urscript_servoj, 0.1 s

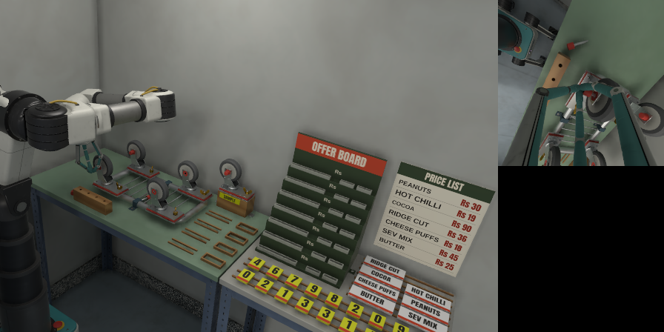R joints 90 13 -102 108 -107 80 -83, 405 79 126, 21 0 -98, 98 1 21, 0, tips 0 -7 201, 6 -1 199, -6 -1 199. Torso joints 421. Base. Camera -636 -1120 981, 81 39 -45, 49 -86 13
servoj([1.5680, 0.2299, -1.7856, 1.8800, -1.8684, 1.3936, -1.4472])
rq_move(255)
set_thumb([0.000, -0.007, 0.201])
set_index([0.006, -0.001, 0.199])
set_middle([-0.006, -0.001, 0.199])
set_torso([0.421])
set_base([0.000, 0.000, 0.0000])

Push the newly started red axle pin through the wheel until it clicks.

servoj([1.5811, 0.2212, -1.8024, 1.8852, -1.9473, 1.3932, -1.4069])
set_thumb([0.000, 0.001, 0.198])
set_index([0.000, 0.000, 0.197])
set_middle([0.000, 0.000, 0.197])
set_base([0.000, 0.000, -0.0001])
